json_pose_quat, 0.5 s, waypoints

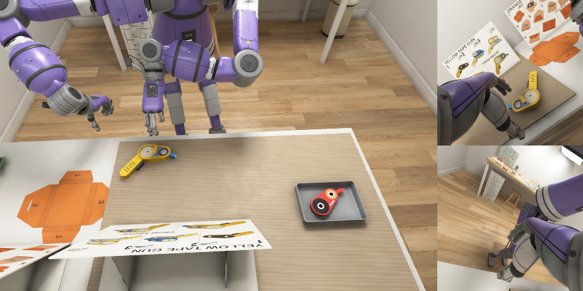R 203 -377 878, 0 0 -100, -87 49 0, 70, tips 15 4 124, 24 89 126, 6 89 125, -10 41 66. L 322 -193 933, 1 1 -100, -95 31 -1, 86, tips 15 4 124, 24 -97 126, 6 -97 126, -10 -40 66. Base. Camera 941 -165 1591, -56 18 -81, 30 95 0
{"right": {"position": [0.203, -0.377, 0.878], "rotation": [0.000, -0.503, 0.864, 0.000], "gripper": 0.070, "thumb": [0.015, 0.004, 0.124], "index": [0.024, 0.089, 0.126], "middle": [0.006, 0.089, 0.125], "ring": [-0.010, 0.041, 0.066]}, "left": {"position": [0.322, -0.193, 0.933], "rotation": [0.008, -0.588, 0.809, 0.002], "gripper": 0.086, "thumb": [0.015, 0.004, 0.124], "index": [0.024, -0.097, 0.126], "middle": [0.006, -0.097, 0.126], "ring": [-0.010, -0.040, 0.066]}, "base": [0.000, 0.000, 0.000]}

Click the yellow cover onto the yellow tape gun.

{"right": {"gripper": 0.071}, "left": {"position": [0.316, -0.188, 0.939], "rotation": [0.007, -0.589, 0.808, 0.006], "index": [0.024, -0.098, 0.126]}}
